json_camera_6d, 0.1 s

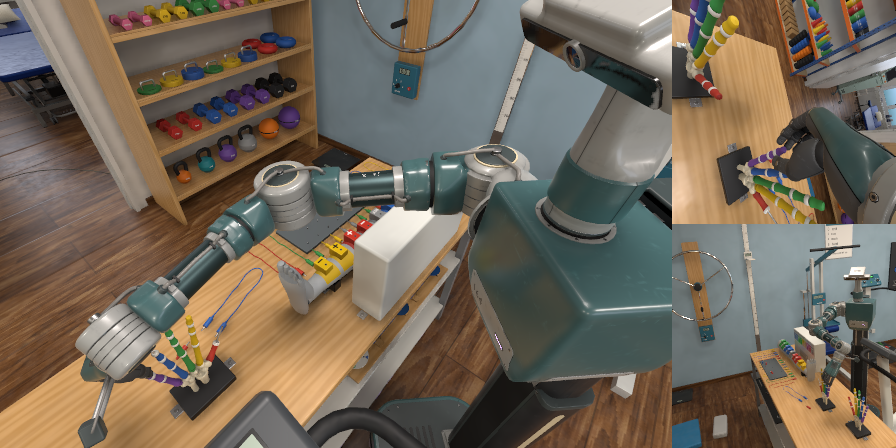R -354 267 605, 13 51 85, -99 6 12, 17, tips 15 31 124, 21 64 126, 4 63 126, -12 63 122, -28 65 109. Base. Camera 1577, -1 -73 -68
{"arm": {"position": [-0.354, 0.267, 0.605], "rotation": [-0.011, 0.860, -0.509, -0.991, 0.057, 0.118], "gripper": 0.017, "thumb": [0.015, 0.031, 0.124], "index": [0.021, 0.064, 0.126], "middle": [0.004, 0.063, 0.126], "ring": [-0.012, 0.063, 0.122], "little": [-0.028, 0.065, 0.109]}, "base": [0.000, 0.000, 0.000]}

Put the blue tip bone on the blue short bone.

{"arm": {"position": [-0.354, 0.267, 0.604], "rotation": [-0.011, 0.860, -0.510, -0.991, 0.057, 0.118], "gripper": 0.016, "thumb": [0.015, 0.031, 0.124], "index": [0.021, 0.062, 0.126], "middle": [0.004, 0.063, 0.126], "ring": [-0.012, 0.063, 0.122], "little": [-0.028, 0.066, 0.109]}, "base": [0.000, 0.000, 0.000]}
